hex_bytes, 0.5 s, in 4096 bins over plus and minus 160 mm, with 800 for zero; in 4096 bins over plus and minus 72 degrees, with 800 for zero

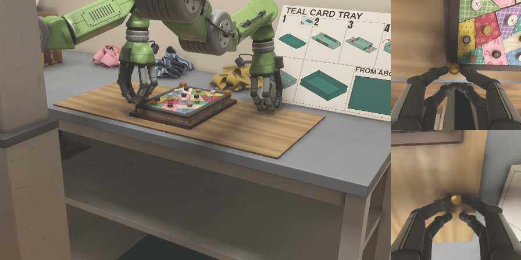R 205 452 1347, 13 99 -8, 54 0 84, 20, tips 18 -16 147, 18 19 147, -18 13 147, -18 -15 146. L -158 413 1293, -5 100 -8, 85 0 -53, 19, tips 18 14 146, 18 -21 146, -18 -4 147, -18 8 147. Base. Camera 476, 0 37 93, 100 0 0

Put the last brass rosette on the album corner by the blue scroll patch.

8068017FD800800800D8E8008008008008128088007B28028008598078047F983E800800800F72800800800800800800800800800800800800800800800
